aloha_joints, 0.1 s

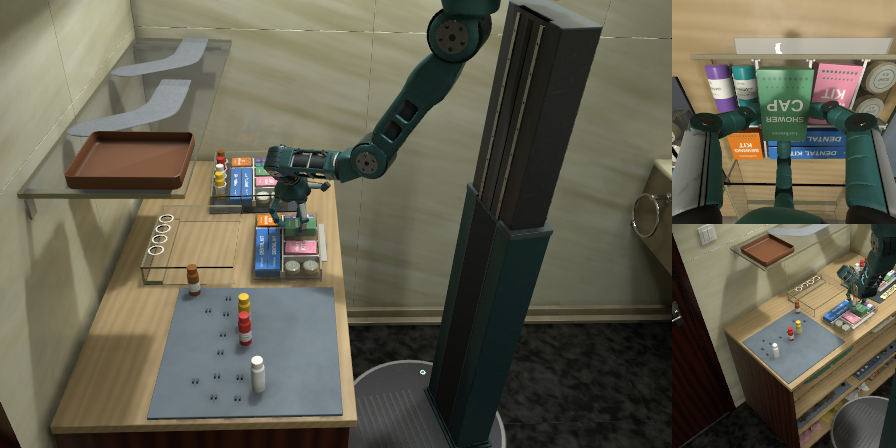R joints 38 20 59 -41 -83 -82, 352 -304 76, 0 -1 -100, 64 77 0, 53, tips 0 -37 153, 34 19 152, -25 14 151. Torso joints 842. Base. Camera 592 1033 1014, -22 -79 -57, -97 24 4
[0.665, 0.355, 1.036, -0.709, -1.448, -1.428, 0.36, 0.000, -0.037, 0.153, 0.034, 0.019, 0.152, -0.025, 0.014, 0.151, 0.842, 0.000, 0.000, 0.000]

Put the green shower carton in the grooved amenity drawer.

[0.667, 0.371, 0.956, -0.715, -1.398, -1.386, 0.26, 0.000, -0.031, 0.151, 0.026, 0.015, 0.151, -0.025, 0.014, 0.151, 0.842, 0.000, 0.000, 0.000]
